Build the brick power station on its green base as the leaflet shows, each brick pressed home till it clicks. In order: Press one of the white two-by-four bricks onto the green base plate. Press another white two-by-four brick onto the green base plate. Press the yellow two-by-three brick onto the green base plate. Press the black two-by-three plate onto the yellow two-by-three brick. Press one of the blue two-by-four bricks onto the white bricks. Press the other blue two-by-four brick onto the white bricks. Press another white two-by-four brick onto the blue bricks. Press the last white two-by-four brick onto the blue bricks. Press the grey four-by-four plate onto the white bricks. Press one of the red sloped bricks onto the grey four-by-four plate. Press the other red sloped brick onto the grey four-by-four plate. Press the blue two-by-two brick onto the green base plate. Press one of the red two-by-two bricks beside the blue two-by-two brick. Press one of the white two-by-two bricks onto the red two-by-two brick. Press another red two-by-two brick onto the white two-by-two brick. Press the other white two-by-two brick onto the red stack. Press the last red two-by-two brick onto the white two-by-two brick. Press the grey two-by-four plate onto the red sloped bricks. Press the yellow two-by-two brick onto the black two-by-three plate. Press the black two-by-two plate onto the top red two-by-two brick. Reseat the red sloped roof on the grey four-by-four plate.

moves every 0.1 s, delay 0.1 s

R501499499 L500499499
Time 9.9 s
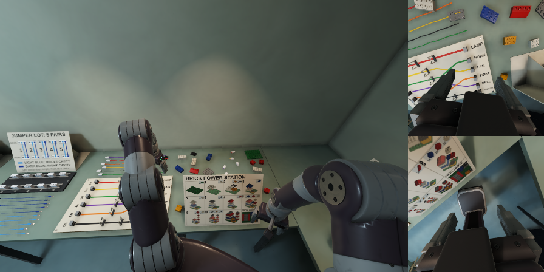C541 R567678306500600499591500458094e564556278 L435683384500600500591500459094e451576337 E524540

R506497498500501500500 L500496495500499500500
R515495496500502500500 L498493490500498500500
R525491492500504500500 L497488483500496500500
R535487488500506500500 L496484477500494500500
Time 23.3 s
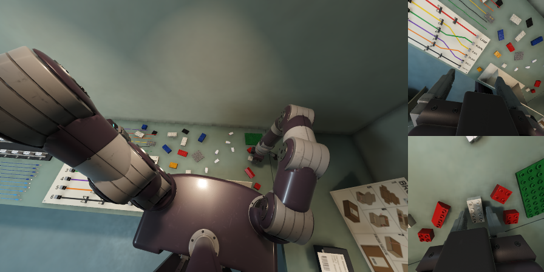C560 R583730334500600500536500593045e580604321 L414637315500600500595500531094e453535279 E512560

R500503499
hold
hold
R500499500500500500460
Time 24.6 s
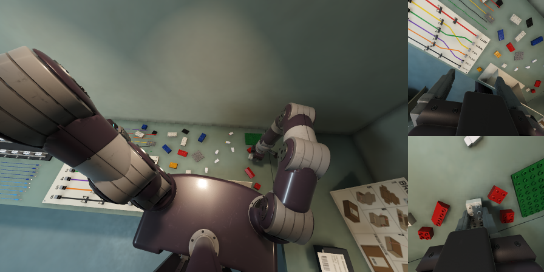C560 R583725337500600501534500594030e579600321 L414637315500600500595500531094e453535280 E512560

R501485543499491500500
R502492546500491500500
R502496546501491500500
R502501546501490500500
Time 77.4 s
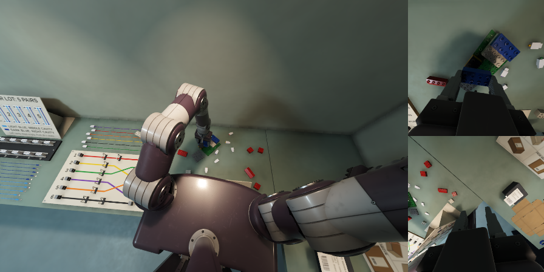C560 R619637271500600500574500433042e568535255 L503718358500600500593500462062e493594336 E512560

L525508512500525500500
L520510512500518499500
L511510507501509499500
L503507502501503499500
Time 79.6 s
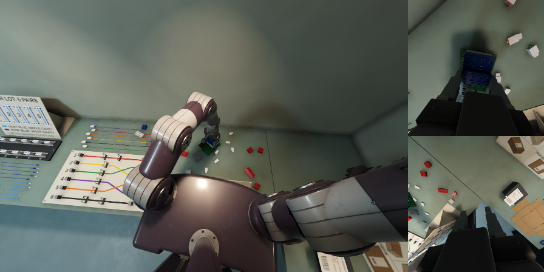C560 R619638271500600500574500433042e568535255 L515724365500600500569500428062e499604336 E512560

L499502500
L499503499
L499503499
hold
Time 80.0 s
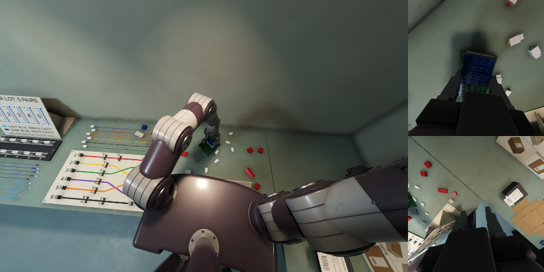C560 R619638271500600500574500433042e568535255 L515725365500600500569500428062e499605336 E512560

L499501499
hold
hold
L499506499
L499511499
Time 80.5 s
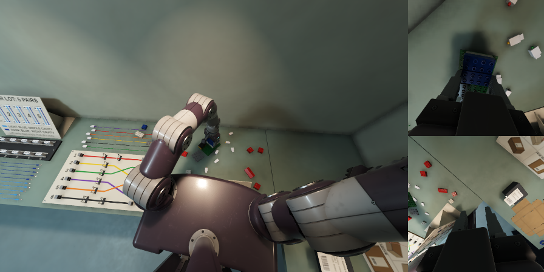C560 R619638271500600500574500433042e568535255 L515725365500600500569500428062e499606337 E512560

L499513499
L499513500
hold
hold
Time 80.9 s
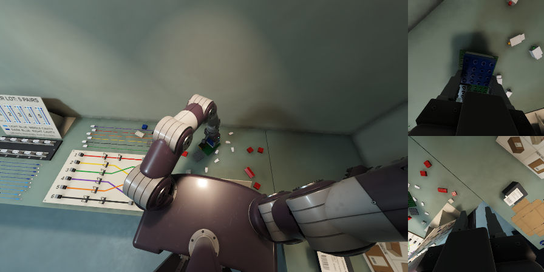C560 R619638272500600500574500433042e569535257 L515726366500600500569500428062e500607338 E512560

L499507500
L499502499
L499501499
hold
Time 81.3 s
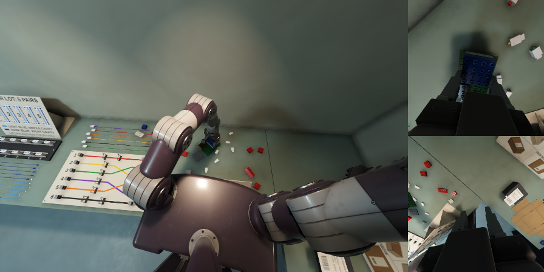C560 R619637271500600500574500433042e568535255 L515726365500600500569500428062e499606336 E512560

hold
hold
L499501499500500500512
hold
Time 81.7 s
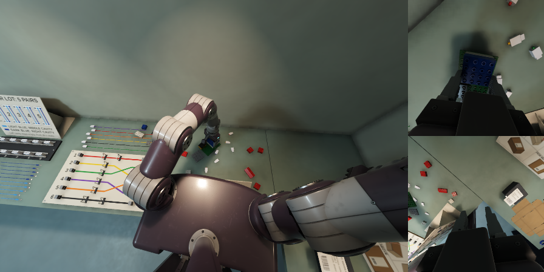C560 R619637271500600500574500433042e568535255 L515726365500600500569500428064e499606337 E512560

hold
hold
L499497499
L499489499
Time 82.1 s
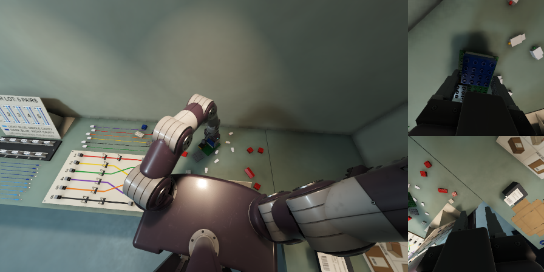C560 R619637271500600500574500433042e568535255 L515726365500600500569500428074e499607336 E512560

L496481499500501500500
L482481498500505500500
L466485497500509500500
L456491497500512500500
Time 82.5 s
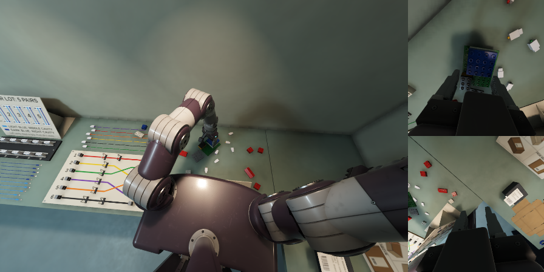C560 R619638271500600500574500433042e568535255 L507719364500600500564500423074e494598337 E512560

L451496499499514500500
L449499502499515500500
L449500505500515501500
L449500508500515501500
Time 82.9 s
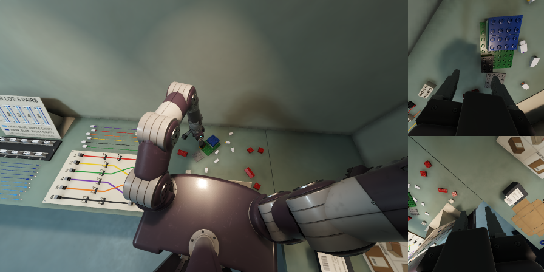C560 R619637271500600500574500433042e568535255 L489718365501600500548499412074e484595340 E512560

L450501511500516501500
L451501514500516501500
L452502517501515501500
L454503520501514500500
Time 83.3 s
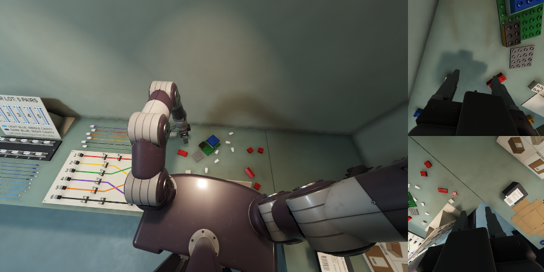C560 R619637271500600500574500433042e568535255 L465719371500600500523500403074e465597344 E512560

L455504522500514500500
L461505522500513501500
L468507520501511501500
L479507513501507501500
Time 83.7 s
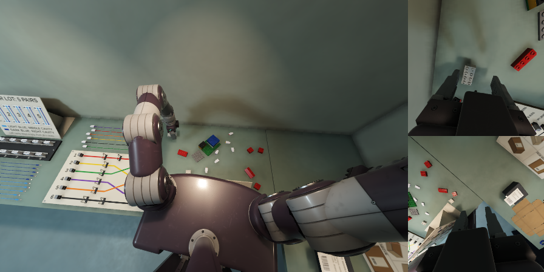C560 R619637271500600500574500433042e569535255 L449721381501600499504499400074e453604346 E512560

L489506507501504501500
L496503503
L499501500
hold
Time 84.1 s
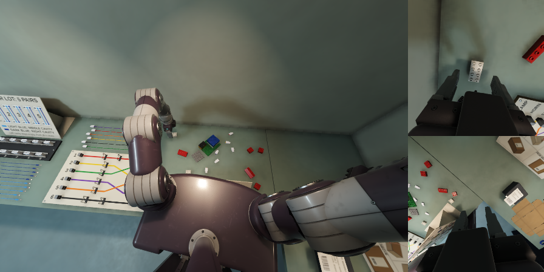C560 R619637271500600500574500433042e568535255 L446723383500600500500500400074e452606346 E512560

hold
hold
L498508500500500500472
L497517500
L498520499
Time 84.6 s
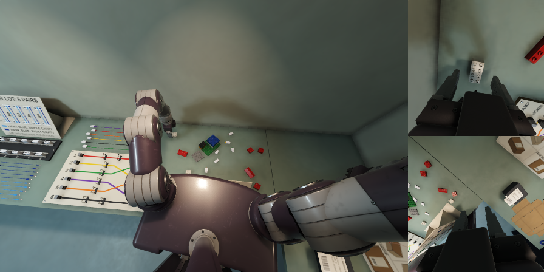C560 R619637271500600500574500433042e568535255 L445726383500600500500500400060e452608346 E512560

L499517499
L500512499
L500507499
hold
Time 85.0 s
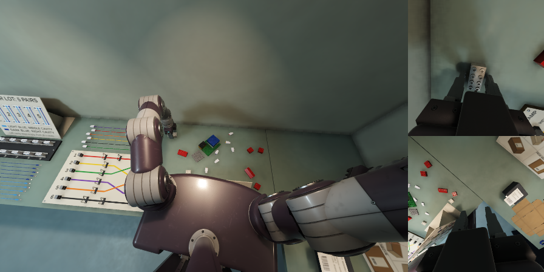C560 R619637271500600500574500433042e568535255 L445733383500600500500500400046e451616346 E512560

L500500499
hold
hold
L500499499500500500460
L500499499500500500460
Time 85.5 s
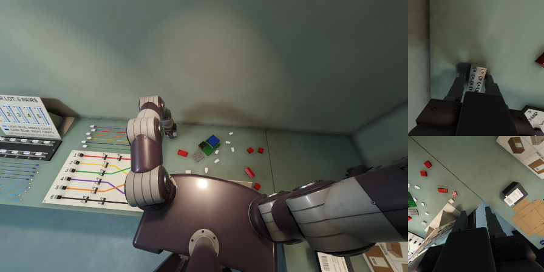C560 R619637271500600500574500433042e568535255 L445733383500600500501500400031e451617346 E512560

L500499499500500500469
hold
L501494499
L503484499
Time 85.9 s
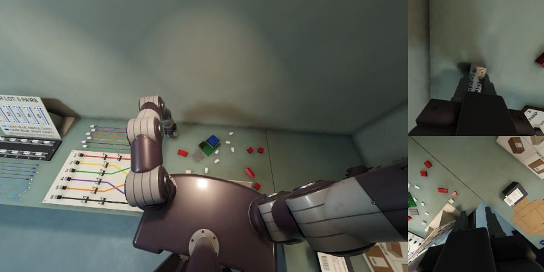C560 R619637271500600500574500433042e569535255 L446732383500600500501500400030e451616346 E512560

L512477496500497500500
L526474492500492500500
L539476489499489500500
L547480488499487500500
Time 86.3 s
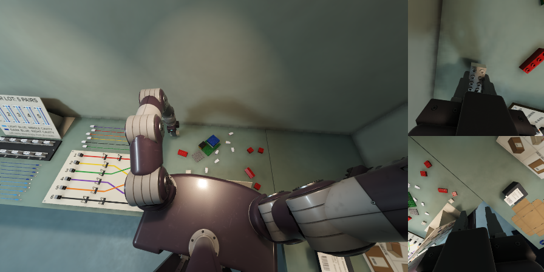C560 R619637271500600500574500433042e569535255 L454723381500600501509501400030e456607346 E512560

L550486488500485499500
L552490486499485499500
L552493486499485499500
L552495486500485499500
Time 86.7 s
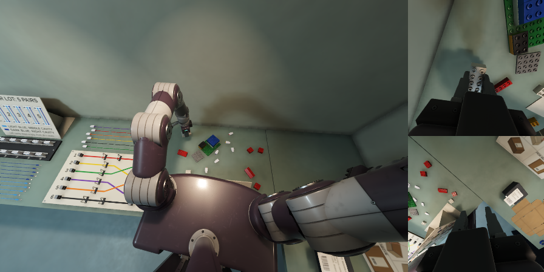C560 R619637271500600500574500433042e568535255 L478718375499600500533500406030e474598343 E512560

L552496487500485499500
L553497486499485499500
L553497487500485499500
L552499487500485499500
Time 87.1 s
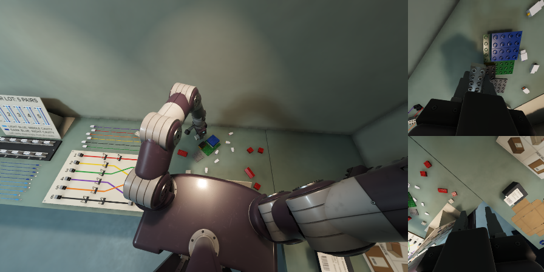C560 R619637271500600500574500433042e568535255 L498716370499600500551500414030e486597340 E512560

L549501487500485499500
L542502489500487499500
L530504492500491499500
L516507495500495499500
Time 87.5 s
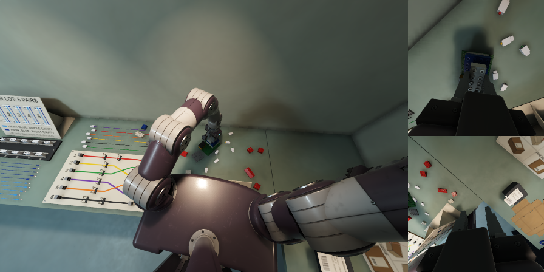C560 R619638271500600500574500433042e568535255 L518717366499600500568501426030e499599335 E512560

L506506498
hold
hold
hold
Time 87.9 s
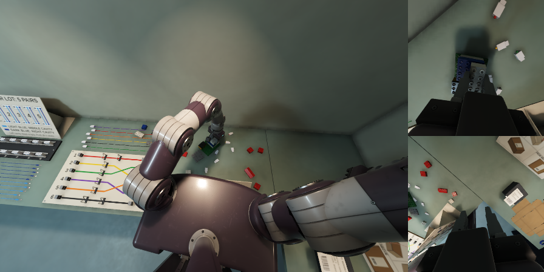C560 R619637271500600500574500433042e568535255 L521719365500600500570500428030e502602334 E512560

hold
hold
L499500499
hold
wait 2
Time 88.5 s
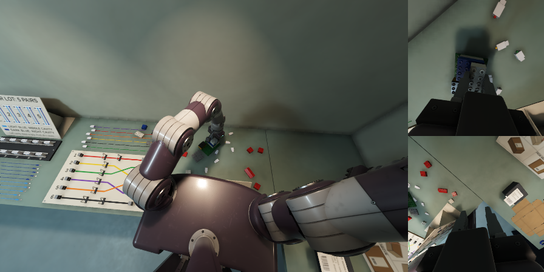C560 R619638271500600500574500433042e568535255 L521719365500600500570500428030e502602334 E512560

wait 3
L499501500
L498503500500499500500
L498504500
L499504500
L500502500
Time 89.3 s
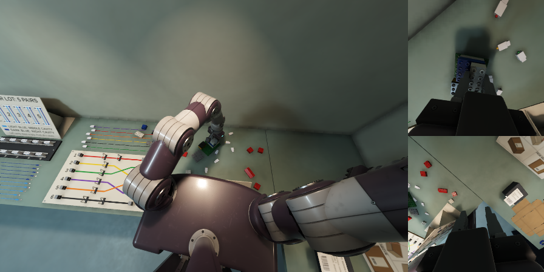C560 R619638271500600500574500433042e568535255 L521721365500600500570500429030e502603334 E512560

L500501499
L499502499
hold
hold
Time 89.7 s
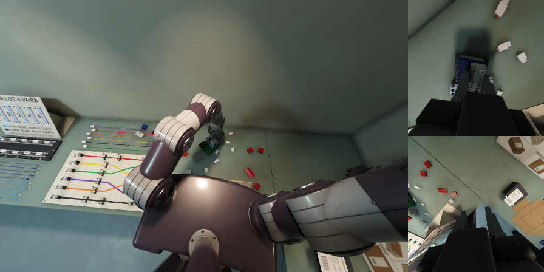C560 R619638271500600500574500433042e568535255 L521721365500600500570500429030e502604335 E512560

L499507499
L499511499
L499514499
L499515499
